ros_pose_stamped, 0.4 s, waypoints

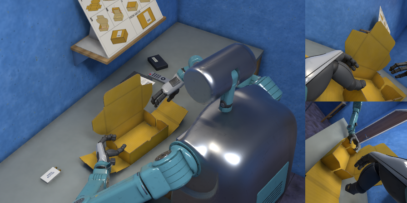R 480 -175 978, 35 16 -92, 11 97 21, 62, tips 15 10 124, 21 87 125, 4 87 125. L 475 94 930, 4 -98 -19, -99 -1 -14, 44, tips 16 -17 124, 21 -76 125, 4 -77 126. Base. Camera -431 811 2138, 53 -54 -65, -71 -70 -1
right_pose: {position: {x: 0.4802, y: -0.1753, z: 0.9779}, orientation: {x: 0.073, y: 0.978, z: 0.094, w: 0.171}}
right_gripper: {position: 0.0620}
right_thumb: {thumb_x: 0.0148, thumb_y: 0.0103, thumb_z: 0.1242}
right_index: {index_x: 0.0210, index_y: 0.0872, index_z: 0.1255}
right_middle: {middle_x: 0.0041, middle_y: 0.0873, middle_z: 0.1249}
left_pose: {position: {x: 0.4751, y: 0.0943, z: 0.9304}, orientation: {x: 0.518, y: -0.573, z: 0.487, w: 0.408}}
left_gripper: {position: 0.0442}
left_thumb: {thumb_x: 0.0156, thumb_y: -0.0171, thumb_z: 0.1242}
left_index: {index_x: 0.0210, index_y: -0.0760, index_z: 0.1251}
left_middle: {middle_x: 0.0043, middle_y: -0.0765, middle_z: 0.1260}
base: {forward: 0.0000, left: 0.0000, turn_left: 0.000}

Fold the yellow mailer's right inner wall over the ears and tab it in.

right_pose: {position: {x: 0.4647, y: -0.2669, z: 0.9647}, orientation: {x: 0.066, y: 0.989, z: 0.063, w: 0.117}}
right_gripper: {position: 0.0430}
right_thumb: {thumb_x: 0.0148, thumb_y: 0.0163, thumb_z: 0.1242}
right_index: {index_x: 0.0210, index_y: 0.0752, index_z: 0.1255}
right_middle: {middle_x: 0.0041, middle_y: 0.0754, middle_z: 0.1249}
left_pose: {position: {x: 0.4747, y: 0.0948, z: 0.9256}, orientation: {x: 0.522, y: -0.571, z: 0.483, w: 0.410}}
left_gripper: {position: 0.0437}
left_thumb: {thumb_x: 0.0126, thumb_y: -0.0180, thumb_z: 0.1247}
left_index: {index_x: 0.0210, index_y: -0.0764, index_z: 0.1248}
left_middle: {middle_x: 0.0030, middle_y: -0.0761, middle_z: 0.1260}
base: {forward: 0.0000, left: 0.0001, turn_left: 0.000}
